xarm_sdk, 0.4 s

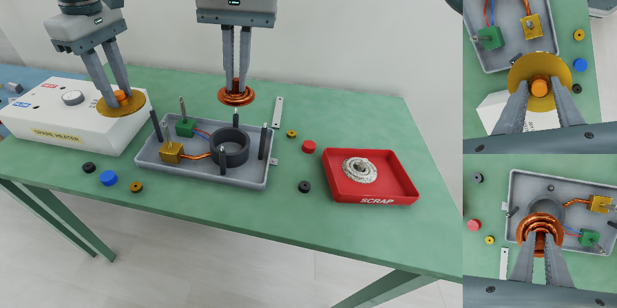R 563 -80 1031, 0 -1 -100, 36 93 -1, 15. L 601 175 999, 0 0 -100, -89 45 0, 37. Camera 135 -10 1279, 67 -10 -73, -14 -99 0
right.set_servo_cartesian([562.9, -80.5, 1030.9, -179.7, 0.3, 159.2])
right.set_gripper_position(98)
left.set_servo_cartesian([601.2, 175.2, 998.8, 179.9, -0.1, -117.0])
left.set_gripper_position(243)

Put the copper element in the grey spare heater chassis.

right.set_servo_cartesian([557.2, -64.5, 926.7, -179.9, 0.0, 159.2])
right.set_gripper_position(0)
left.set_servo_cartesian([601.7, 174.5, 999.6, 179.9, -0.1, -117.0])
left.set_gripper_position(177)
